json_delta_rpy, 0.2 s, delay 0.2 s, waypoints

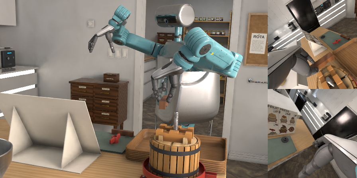R 457 -4 423, 0 0 -100, 100 0 0, 96, tips 15 -12 123, 21 106 124, 4 106 125. L 277 645 303, -8 -18 -98, -92 39 1, 6, tips 16 -33 124, 15 -63 125, 6 -45 63. Base. Camera 518 1595 506, -14 -97 -18, -99 14 3

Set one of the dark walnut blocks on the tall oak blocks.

{"right": {"position": {"x": 0.5, "y": -0.2, "z": 0.6}, "rotation": {"roll": 0.0, "pitch": 0.3, "yaw": 0.0}}, "left": {"position": {"x": -10.9, "y": 12.1, "z": -54.9}, "rotation": {"roll": 0.4, "pitch": 0.5, "yaw": 0.0}, "grip": 0.01, "thumb": {"thumb_x": 0.4, "thumb_y": -11.2, "thumb_z": -3.9}, "index": {"index_x": 2.4, "index_y": 12.9, "index_z": -4.4}, "middle": {"middle_x": 0.0, "middle_y": -0.1, "middle_z": 0.0}}, "base": {"forward": 0.0, "left": 0.5, "turn_left": 0.0}}
